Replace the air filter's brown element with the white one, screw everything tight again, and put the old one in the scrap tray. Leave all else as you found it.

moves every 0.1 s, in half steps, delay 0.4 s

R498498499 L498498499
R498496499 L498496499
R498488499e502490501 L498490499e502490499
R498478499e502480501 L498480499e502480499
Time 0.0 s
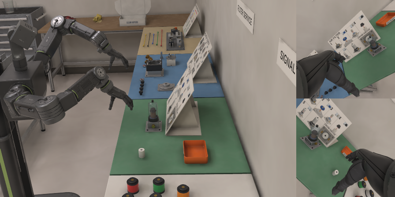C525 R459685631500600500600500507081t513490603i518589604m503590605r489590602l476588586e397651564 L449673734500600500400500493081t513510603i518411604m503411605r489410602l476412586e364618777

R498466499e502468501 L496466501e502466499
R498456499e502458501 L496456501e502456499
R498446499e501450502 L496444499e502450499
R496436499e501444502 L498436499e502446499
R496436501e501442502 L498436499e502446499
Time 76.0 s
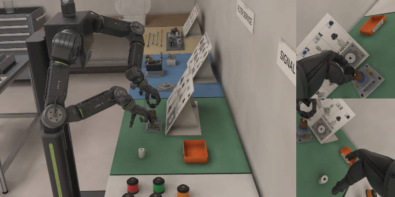C525 R483702618500600500597500524081t513489603i520589604m505590605r492534556l482533550e396663573 L497712690500600500401500516020t512478604i520446605m505444605r492464547l481465543e474628758

R502500522500498500500t500501501m500498500 L498478502
R507504548500494500500t500502501i500496501m500497500 L498460510500496500500
R512506578500492500500t500505501i500498500 L497458540500484500500t501489498
R516508598500490498500t500514503i500495501m500493500r500500498l500500498 L498468574500470500500e475478555
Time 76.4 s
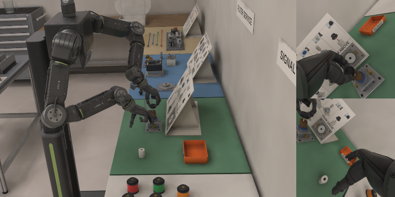C525 R483702618500600500597500524081t513489603i520589604m505590605r492534556l482533550e396663573 L497712690500600500401500516020t513478604i520445605m505444605r492464547l481465543e474628758

R518508610500488498500t500505501i500499499m500496500r500499500l500499500 L496482600500460500500t501488497i499507498e463482565
R518508616500488498500i501501499m500495500 L496492612500456500500t501487496m500507497e457486565
R518508616500488500500t500499499i501504498m500496500r500500501l500500501 L496498614500454500500e453488563
R518510614500488500500t500502499i501501498m500495500 L496500612500454500500e451490559
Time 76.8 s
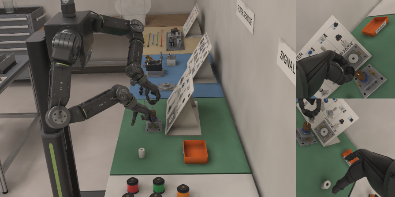C525 R484703626499600500596500527080t513492604i519583606m505587605r492534556l482533550e399667577 L497707693500600500401500511020t513478604i520445605m505444605r492464547l481465543e474625761

R520510614502488500500t500501499i500497498m500495500 L496500610500454500500t501488497m500506498e451488555
R520510614502488498500t500502499m500495500 L496500610502454502500t501487496m500507498e453484551
R520508614502488498500t500504500i500500499m500495500 L498500610502454500500t501488497m500506498
R518508614500488498500t500505500i500496500m500495500e565502559 L498498608502456500500t500490497i498506498m500505498
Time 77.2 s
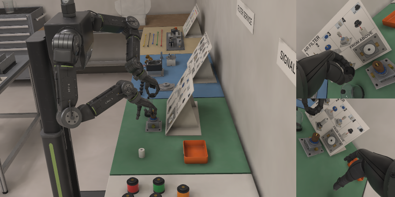C525 R488705645500600499594500533069t513498606i520579607m505580605r492533556l482533550e407674590 L497705712500600499401500485020t513477604i520446605m505445605r492464547l481465543e467623772

R518510614500488500500t500505500i500495500m500495500e581492542 L496500594502462500500t500491498i499505499
R518510610502488500500t500504500i500495500m500495500e579490544 L498498572500470500500
R518512600502490500500t500504500i500496500m500496500e561492555 L499498542500482500500t501489497
R516510588502490500500t500504500i500496500m500497500e541494561 Lt501488497
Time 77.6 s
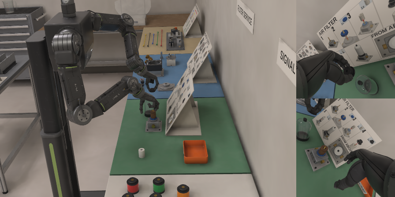C525 R492707665500600500592500540061t513502605i520577605m505574605r492534556l482533550e415678604 L497706731500600499409500459020t513477604i520446605m505444605r492464547l481465543e458620782

R509512562t500504500e525494547
R503514536502496500500t500503500m500498500 Lt501489497
R500516514t500513499i500494500m500493499r500500498l500500498 L496498496502500500500
R498518502t500502500i500499500m500499500r500500499l500500499
